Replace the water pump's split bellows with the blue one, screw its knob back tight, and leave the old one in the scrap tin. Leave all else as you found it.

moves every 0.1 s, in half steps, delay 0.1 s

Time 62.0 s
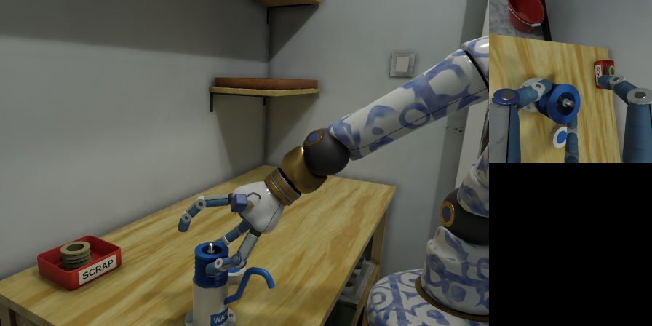C514 R488573389427568504470464588075t500460647i547527646m465523648e601491362

R506490499t500488500i507504500m490504499
R513480499500498500500i504502500m492503499
R520464503505494497500i501500500m495501499
R527452507513486491500i498499500
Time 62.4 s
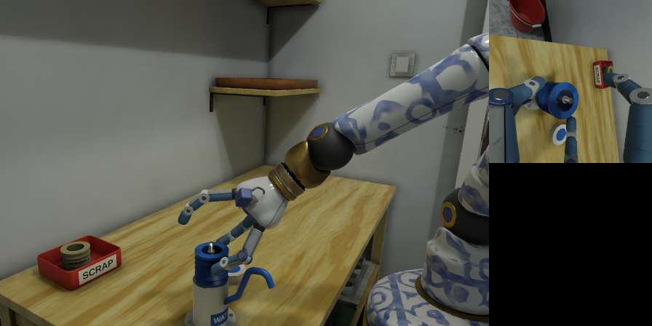C514 R491569389428569503468463587093t500449647i552530646m456527647e606490364

R532452522525472481500i496498500
R529462540538456472500i496498500
R522484561541446467500i495497500
R513504573541440465500i496497500e451476550
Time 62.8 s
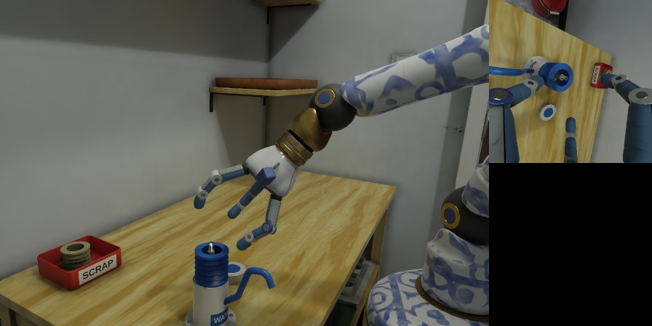C514 R498562397441581501437453562090t500448647i548528646m455526646e607489365

R506520576540436464500i497498500
R501530570536434463500
R498538569529432464500e421492563
R497544563525432465500e412510540
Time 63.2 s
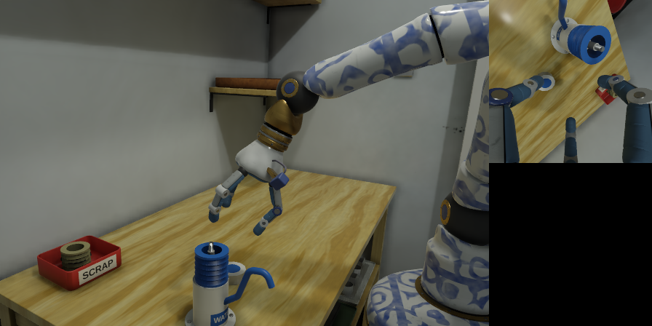C514 R499567412461592501409461516088t500448647i546526646m455526646e596485377

R496554559521428466500e404524524
R495560552514428466500
R494566540510430467500
R495566528507438471500
